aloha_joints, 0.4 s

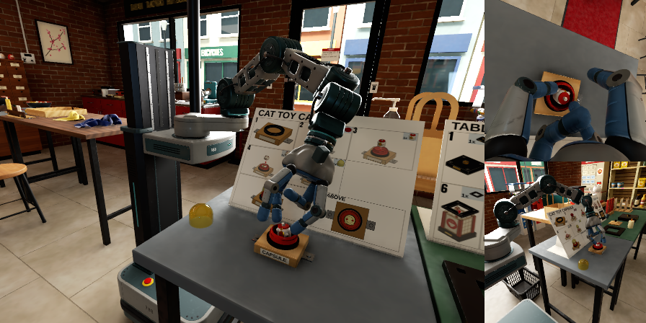R joints -31 58 57 66 43 46 147, 561 -293 68, -18 -44 -88, -88 47 -5, 33, tips 0 -30 158, 63 0 160, 0 22 159, 24 0 98. Torso joints 567. Base. Camera 688 -718 324, -46 84 -30, 87 49 4
[-0.546, 1.017, 0.993, 1.150, 0.755, 0.804, 2.564, 0.21, 0.000, -0.030, 0.158, 0.063, 0.000, 0.160, 0.000, 0.022, 0.159, 0.024, 0.000, 0.098, 0.567, 0.000, 0.000, 0.000]

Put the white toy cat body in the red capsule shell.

[-0.533, 0.998, 0.949, 1.152, 0.790, 0.837, 2.524, 0.21, 0.000, -0.028, 0.157, 0.055, 0.000, 0.157, 0.000, 0.024, 0.158, 0.024, 0.000, 0.098, 0.567, 0.000, 0.000, 0.000]
